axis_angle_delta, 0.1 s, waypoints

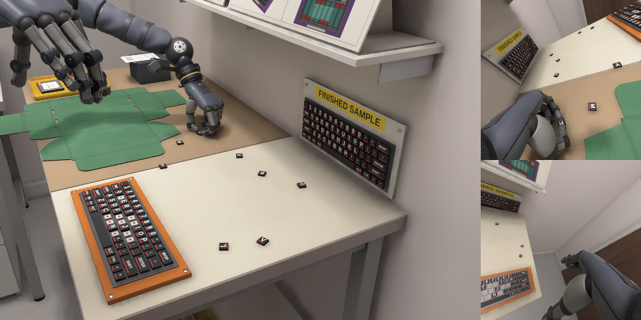R 517 34 313, 0 0 -100, 100 0 0, 96, tips 15 -12 123, 21 106 124, 4 106 125, -13 107 122, -28 104 102. L 458 568 -2, -4 -13 -99, -94 34 0, 4, tips 18 -32 107, 19 -58 109, 6 -43 74, -10 -40 66, -21 -39 60. Base. Camera 891 -382 485, -29 83 -47, 95 32 0

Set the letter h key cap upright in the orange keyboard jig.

right position: 0.0 0.0 0.0
left position: 0.1 -2.2 3.0; rotation: 0.00 -0.01 -1.00 6.3; gripper: 0.0; thumb: 0.0 -0.3 -0.2; index: 0.0 0.3 -0.3; middle: 0.0 0.0 -0.3; ring: 0.0 0.0 -0.3; little: 0.1 0.0 -0.3
base: 0.0 0.0 0.0
